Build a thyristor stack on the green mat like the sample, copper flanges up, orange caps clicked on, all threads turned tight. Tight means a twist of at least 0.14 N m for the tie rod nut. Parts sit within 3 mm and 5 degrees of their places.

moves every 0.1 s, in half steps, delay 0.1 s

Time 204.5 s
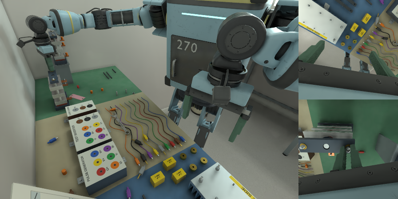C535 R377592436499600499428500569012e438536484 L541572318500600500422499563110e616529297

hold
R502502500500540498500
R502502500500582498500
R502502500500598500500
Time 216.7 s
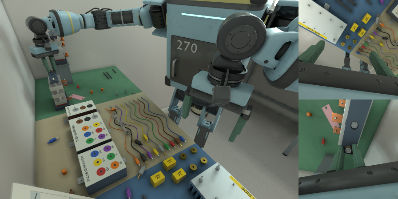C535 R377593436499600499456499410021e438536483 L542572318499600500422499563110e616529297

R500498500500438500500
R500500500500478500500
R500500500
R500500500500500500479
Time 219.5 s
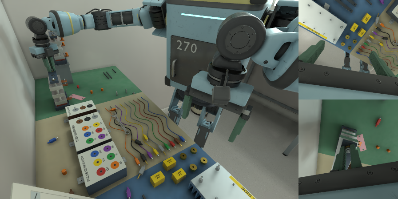C535 R377593436500600499556501583012e438537483 L541572318500600500422499563110e616529297

R502498500500606500500
R500498498500606500500
R500498498500606500500
R500498500500606500500e500494500
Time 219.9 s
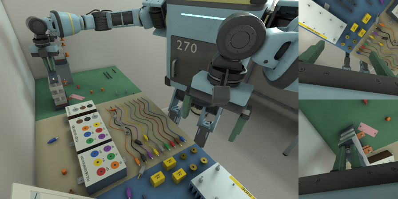C535 R377593436500600499598501518012e438538483 L542572318500600500422499563110e616529297

R500498500500606500500
R500498500500600500500
R500498500500562500500
R500498500500522500500
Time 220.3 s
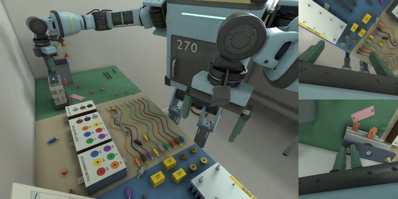C535 R377593436499600499585500447012e438538483 L542572318500600500422499563110e616529297

hold
hold
R500498500500500500510
R500498500500500500509
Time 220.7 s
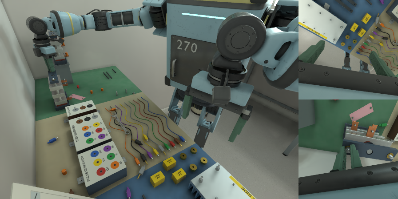C535 R377593436499600499582500443013e438538483 L542572318500600500422499563110e616529297

hold
hold
R500500500500476500500
R500500498500434500500
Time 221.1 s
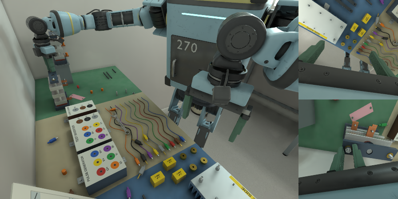C535 R377593436499600499583500445021e438538483 L542572318500600500422499563110e616529297

R500500500500404500500
R500500500500396500500
R500500500500392500500
R500500500500392500500
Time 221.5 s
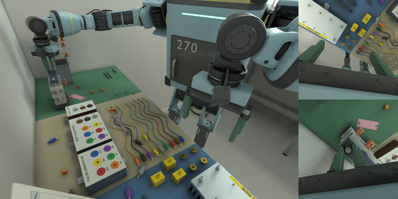C535 R377593436499600499599501512021e438538483 L542572318500600500422499563110e616529297

R500500500500392500500e500492502
R502500500500394500500
R500500500500394500500
R500500500500392500500
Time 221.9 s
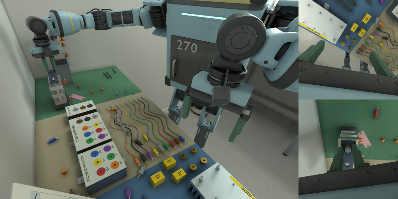C535 R377593436500600499560501580021e438537483 L542572318500600500422499563110e616529297

R500500500500394500500
R500500500500394500500
R500500500500394500500
R500500500500392500500
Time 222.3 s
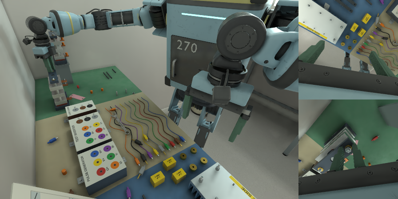C535 R377593436500600499484501599021e438537483 L542572318500600500422499563110e616529297

R500500500500392500500
R500500500500394500500e500492502
R500500500500394500500
R500498500500394500500
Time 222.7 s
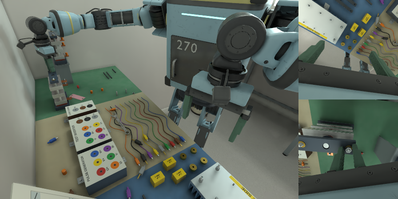C535 R377593436500600499417500556021e438537483 L542572318500600500422499563110e616529297

R500500500500394500500
R500500500500394500500
R500500500500394500500
R500500500500394500500
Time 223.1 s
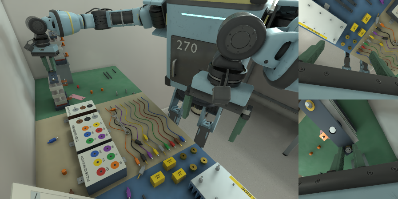C535 R377593436500600499402500479021e438536483 L542572318500600500422499563110e616529297

R500500500500394500500
R500500500500394500500e500492502
R500500500500394502500
R500500500500394500500
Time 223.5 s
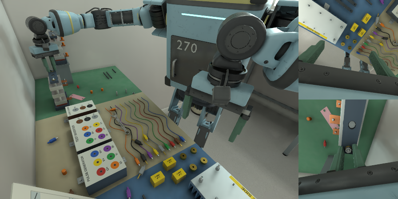C535 R377593436499600499447499415021e438536483 L542572318500600500422499563110e616529297

R500500500500418500500
R500500500500460500500
hold
hold
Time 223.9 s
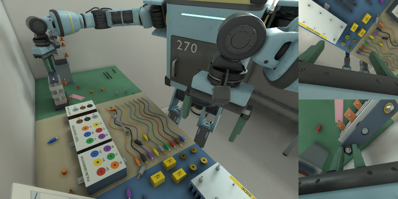C535 R377593436499600499493499400021e438536484 L542572318500600500422499563110e616529297

R500500500500502500479
hold
hold
hold
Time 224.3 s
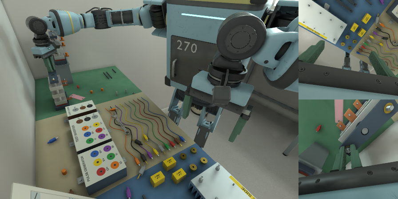C535 R377593436499600499492499400012e438536484 L542572318500600500422499563110e616529297

R500500500500524500500
R500500500500566500500
R500500500500596500500
R500500500500606500500
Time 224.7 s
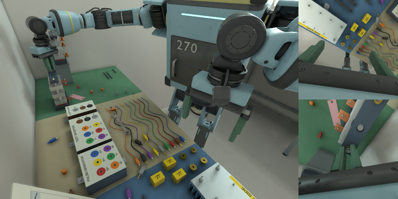C535 R377593435499600499460499408012e438536484 L542572318500600500422499563110e616529297

R500500500500606500500
R500500500500608500500e500496500
R500500500500606500500
R500500502500606500500
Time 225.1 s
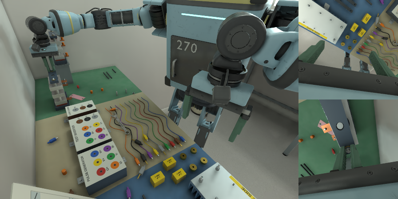C535 R377593435499600499406499465012e438536483 L542572318499600500422499563110e616529297

R500500500500606500500
R500500500500608500500
R502500500500608500500
R502500500500606500500
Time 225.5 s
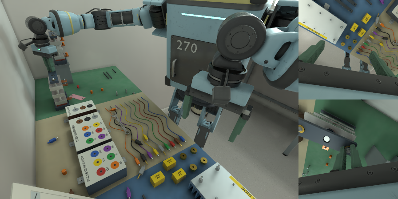C535 R377593435500600499410500543012e438537483 L542572318500600500422499563110e616529297

R502500500500606500500
R502500500500606500500e500494502
R502500500500608500500
R502500500500606500500
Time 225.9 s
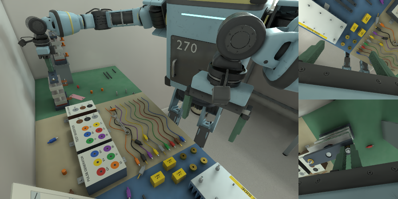C535 R376593436500600499469501595012e438537483 L541572318500600500422499563110e616529297

R502500500500606500500
R502500500500606500500
R502500500500606500500
R502500498500606500500
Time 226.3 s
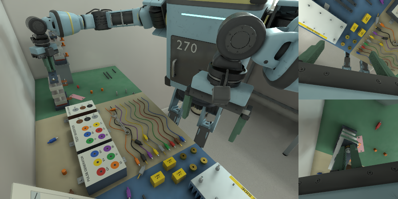C535 R376593436499600499547501588012e438537483 L541572318500600500422499563110e616529297

R502500498500606500500
R502500498500608500500e500496500
R502498498500606500500
R502498498500606500500
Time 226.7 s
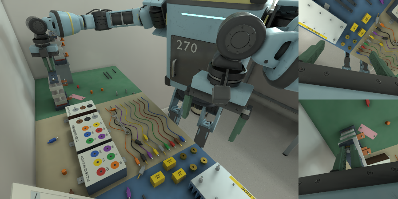C535 R377593436499600499596501527012e438538483 L541572318499600500422499563110e616529297

R500498498500606500500
R500498498500606500500
R500498498500582500500
R500498498500538500500
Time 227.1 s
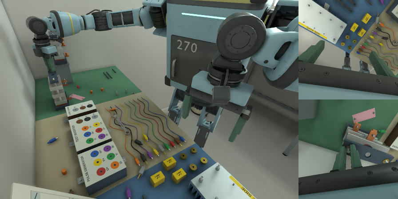C535 R377593436499600499587500451012e438538483 L542572318500600500422499563110e616529297

R500498498500510500500
hold
hold
R500498498500498500510
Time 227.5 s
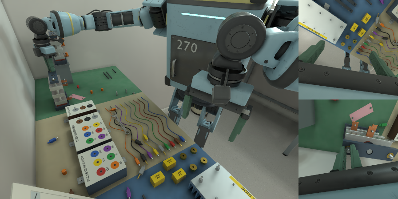C535 R377593436499600499582500443012e438538483 L542572319500600500422499563110e616529297

R500498498500498500509
hold
R500502502500500500500
R500502502500476500500
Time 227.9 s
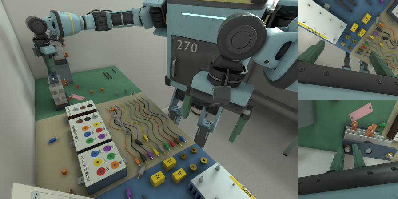C535 R377593435499600499582500443021e438538483 L542572318499600500422499563110e616529297

R500500502500434500500
R500500500500404500500
R500500500500394500500e500492502
R500500500500394500500
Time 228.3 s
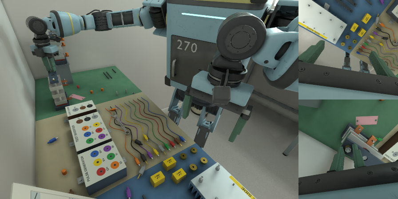C535 R377593435499600499600501492021e438538483 L542572318500600500422499563110e616529297

R500498500500392500500
R500500500500392500500
R500500500500394500500
R500500500500394500500
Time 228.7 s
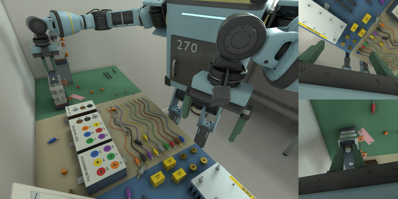C535 R377593436499600499574501567021e438537483 L542572318500600500422499563110e616529297

R500500500500396500500
R500500500500394500500
R500500500500394500500e498492500
R500500500500394500500
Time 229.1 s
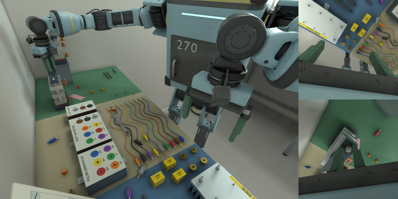C535 R377593435499600499504501600021e438538483 L542572318500600500422499563110e616529297

R500498500500392500500
R500502500500392500500
R500500500500394500500
R500500500502394500500
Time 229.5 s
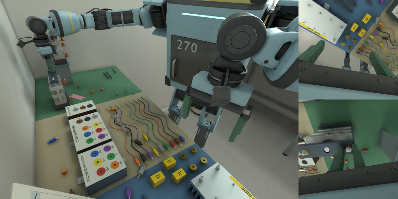C535 R377593435499600499430501571021e438537483 L542572318500600500422499563110e616529297

R500500500502394500500
R500500500500392500500
R500500502500394500500
R500500500500394500500e500492502
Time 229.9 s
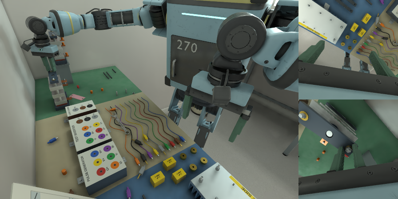C535 R377593436499600499400499499021e438537483 L542572318500600500422499563110e616529297

R500500500500394500500
R500498500500394500500
R500500500500392500500
R500500500500392500500
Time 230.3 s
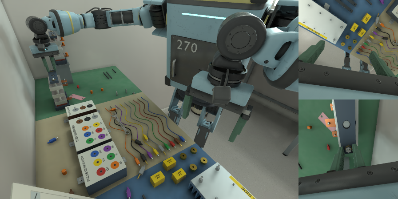C535 R377593436499600499431499428021e438536483 L542572318500600500422499563110e616529297

R500500500500394500500
R500500500500418500500
R500500500500462500500
hold
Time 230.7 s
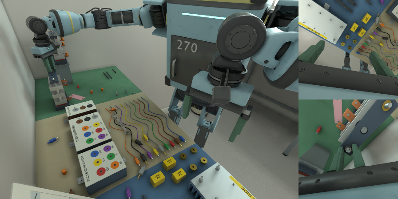C535 R377593436499600499490499400021e438536484 L542572318500600500422499563110e616529297

hold
R500500500500500500479
hold
hold
hold
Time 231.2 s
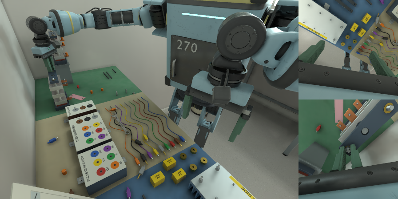C535 R377593436499600499492499400012e438536484 L542572318500600500422499563110e616529297

R500500500500524500500
R500500500500568500500
R500500500500596500500e498496500
R500500500500604500500
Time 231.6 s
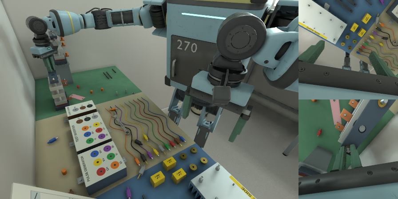C535 R377593436499600499469499405012e438536483 L542572318500600500422499563110e616529297

R500500500500606500500
R500500500500606500500
R500500500500606500500
R500500500500606500500
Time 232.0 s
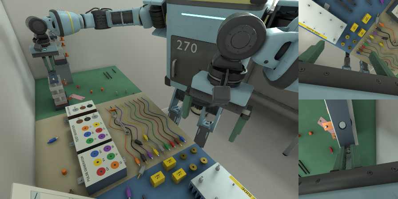C535 R377593435499600499410499456012e438536483 L542572318499600500422499563110e616529297

R500500500500606500500
R500500500500606500500e500496500
R502500500500608500500
R502500500500606500500
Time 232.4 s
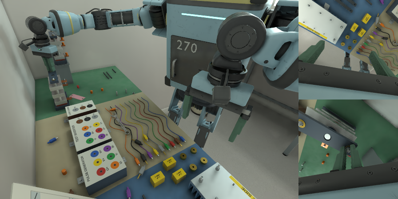C535 R377593435499600499406500534012e438536483 L542572318500600500422499563110e616529297

R502500500500606500500
R502500500500606500500
R502500500500606500500
R502500500500608500500
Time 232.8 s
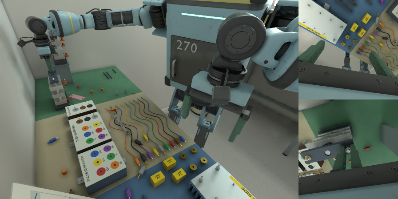C535 R377593436500600499459501591012e438537483 L541572318500600500422499563110e616529297

R502500500500606500500
R502500500500606500500e500496502
R502500500500606500500
R502500500500606500500
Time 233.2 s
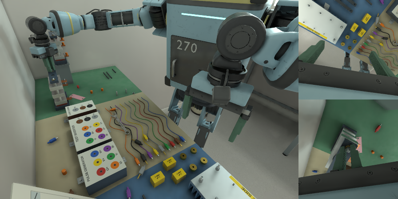C535 R377593436500600499538501593012e438537483 L541572318500600500422499563110e616529297

R502500500500606500500
R502500498500606500500
R500500498500606500500
R500500498500606500500
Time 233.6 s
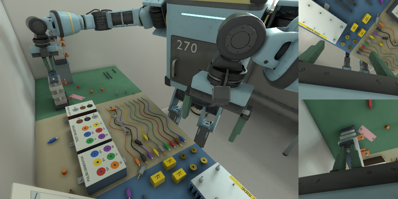C535 R377593436499600499593501537012e438538483 L541572318500600500422499563110e616529297

R500500500500606500500e500496502
R500498500500606500500
R500498500500582500500
R500498500500540500500
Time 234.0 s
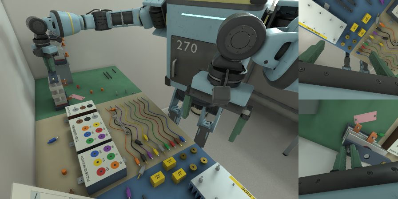C535 R377593436499600499591500458012e438538483 L542572318500600500422499563110e616529297

hold
hold
R500498498500500500510
R500498498500500500509
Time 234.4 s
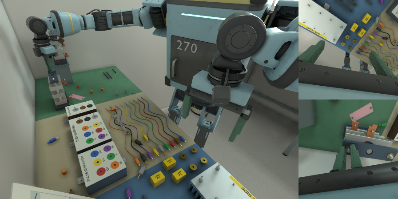C535 R377593436499600499582500443012e438538483 L542572318499600500422499563110e616529297

hold
hold
R500502502500492500500
R500502502500460500500
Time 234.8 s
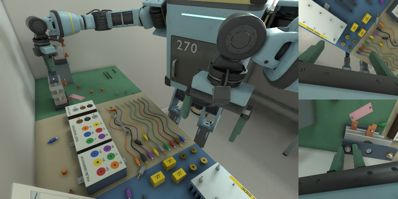C535 R377593435499600499582500443021e438538483 L542572318500600500422499563110e616529297

R500500500500426500500
R500500500500412500500
R500500500500410500500
R500500500500408500500
